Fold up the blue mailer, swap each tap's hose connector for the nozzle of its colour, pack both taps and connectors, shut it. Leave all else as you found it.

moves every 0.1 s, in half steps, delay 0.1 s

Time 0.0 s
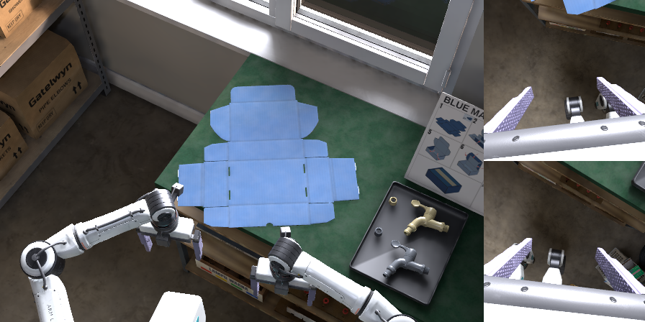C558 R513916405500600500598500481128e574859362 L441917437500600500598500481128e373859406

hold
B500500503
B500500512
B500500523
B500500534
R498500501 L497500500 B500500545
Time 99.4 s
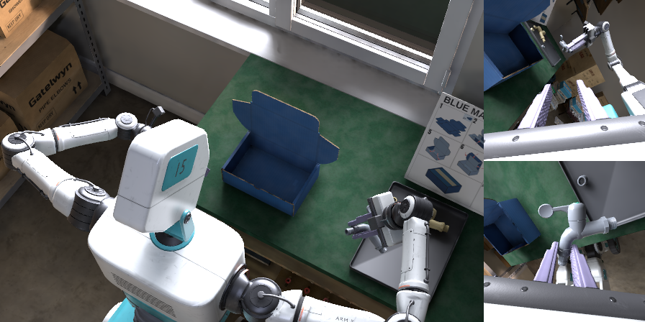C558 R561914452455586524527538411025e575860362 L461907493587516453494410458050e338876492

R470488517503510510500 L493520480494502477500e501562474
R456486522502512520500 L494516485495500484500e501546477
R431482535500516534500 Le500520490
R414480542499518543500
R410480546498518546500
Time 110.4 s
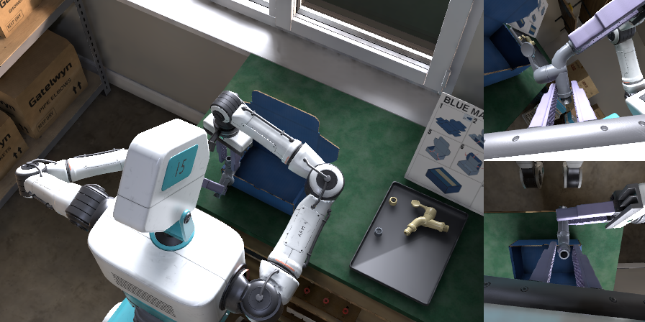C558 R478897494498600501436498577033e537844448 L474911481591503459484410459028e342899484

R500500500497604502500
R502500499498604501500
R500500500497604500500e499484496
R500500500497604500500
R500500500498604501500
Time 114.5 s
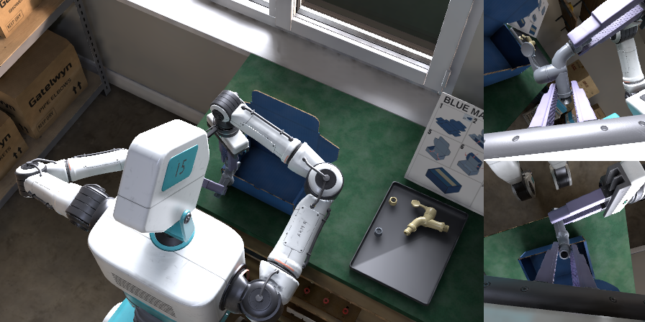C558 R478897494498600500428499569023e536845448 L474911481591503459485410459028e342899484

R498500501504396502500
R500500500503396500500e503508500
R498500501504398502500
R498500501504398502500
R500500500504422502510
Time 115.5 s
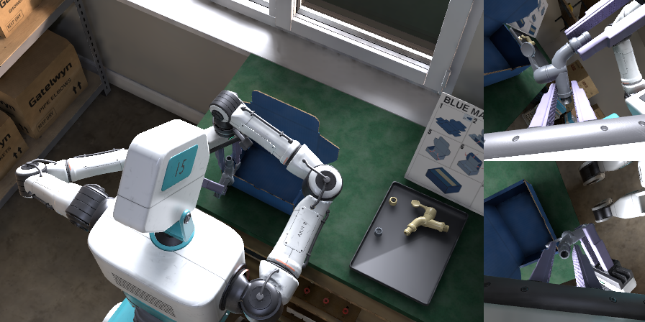C558 R477897494498600501412499453033e536849449 L474911481591503459484410459028e342899484

R500500500500524500500
R500500500498566501500e504486495
R502500499498594501500
R500500500498602501500
R500500500498602501500
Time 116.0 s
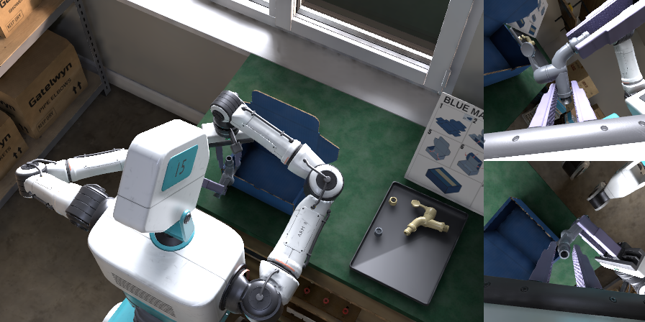C558 R478897494498600501400498494033e537847448 L474911481591503459484410459028e342899484

R500500500497602502500
R500500500496604501500e500488497
R500500500497604500500
R499500498497602500500e499484496
R500500500498602501500
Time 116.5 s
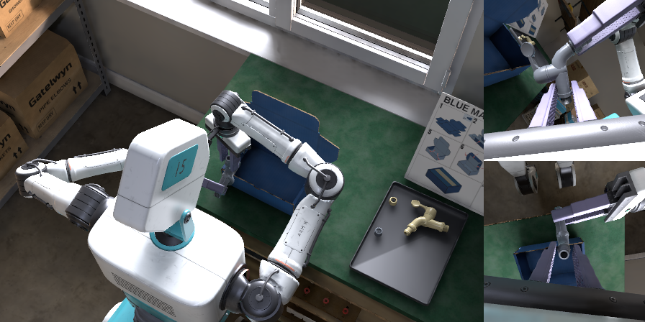C558 R477897494498600501449498586033e537844448 L474911481591503459484410459028e342899484

R500498500498602501500
R500500500497602502500e499482496
R500500500497602502500
R500500500497602500500
R500500500497602500500
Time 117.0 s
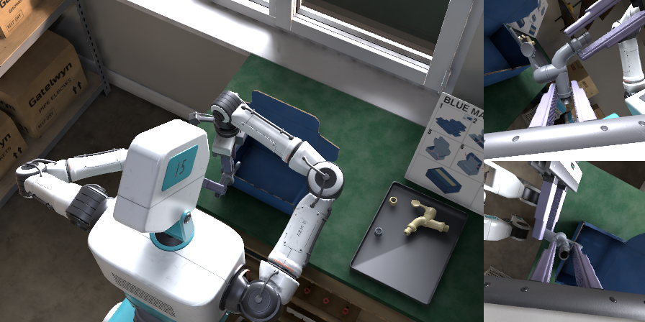C558 R478897494497600501543500590033e537840446 L474911481591503459484410459028e342899484

R500500500497602502500e499484496
R500500500497602502500
R500500500498602501500
R499500498497602500500e495480494
R500500500496604501500
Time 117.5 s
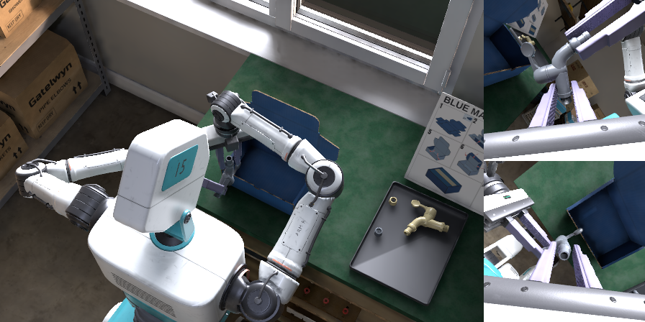C558 R477897494497600501597502523033e537836445 L474911481591503459484410459028e342899484

R500498500497604502500
R500500500498602501500e497476492
R500500500498578501500
R500500500500536500500
R500500500500508500500
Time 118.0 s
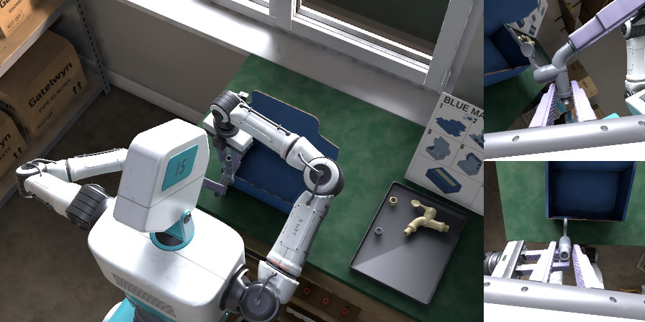C558 R477897494497600501576502435033e535830444 L474911481591503459484410459028e342899484

hold
hold
hold
R500500500500500500467
hold
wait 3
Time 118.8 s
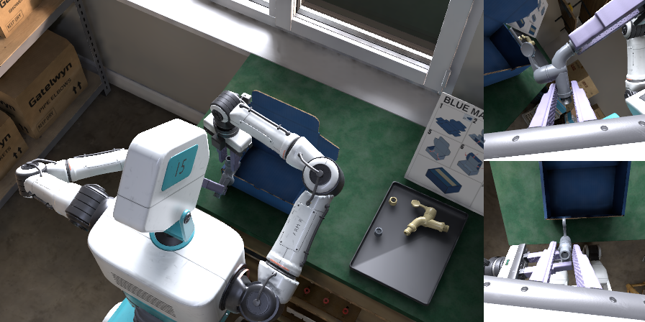C558 R477897494498600501575502434026e535831444 L474911481591503459484410459028e342899484

hold
R500500500500492500500
R500500500500456500500
R500500500502418499500
R500500500503402500500e505516504
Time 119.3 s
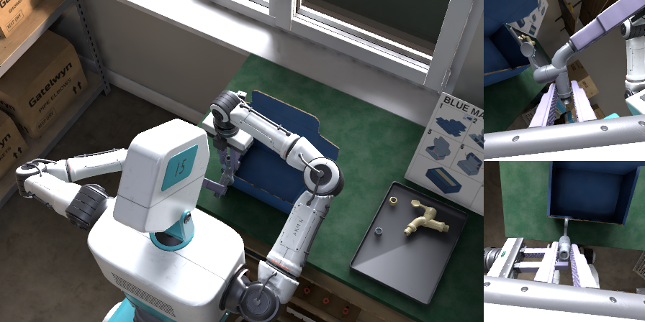C558 R477897494498600500588502453025e536832444 L474911481591503459484410459028e342899484

R500500500503398500500
R500500500504398499500
R500500500504398499500
R500500500503396500500e502512503
R500500500502396499500
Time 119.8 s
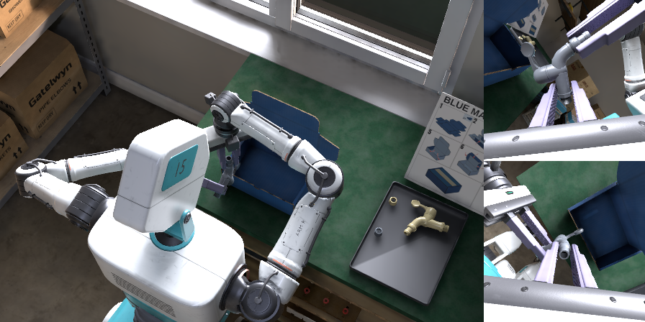C558 R478897494497600501583502556025e537838446 L474911481591503459484410459028e342899484

R500500500503398498500
R498500501503398500500
R500500500503398500500e502514503
R500500500504398499500
R500500500504398499500
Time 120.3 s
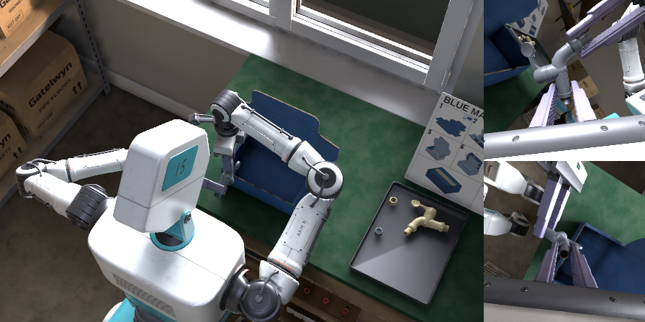C558 R478896494498600500499500600025e537842447 L474911481591503459484410458028e342899484

R498500501503398500500e501510502
R498500501503398500500
R498500501504396499500
R500500500504396502500
R500500500504398502500e506512501
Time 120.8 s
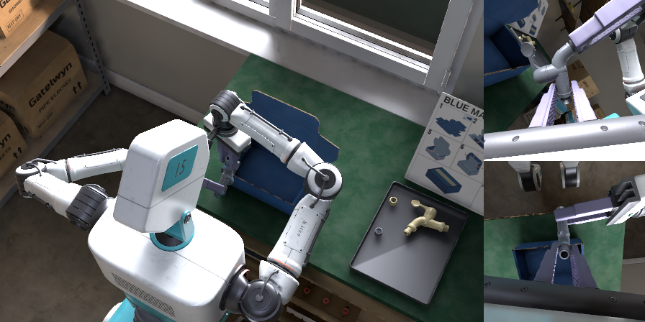C558 R478896494499600500421499562025e536845448 L474911481591503459485410459028e342899484

R500500500503398500500
R500500500503398500500
R500502500503398500500e500504500
R500500500502404499500
R500498500502442499500
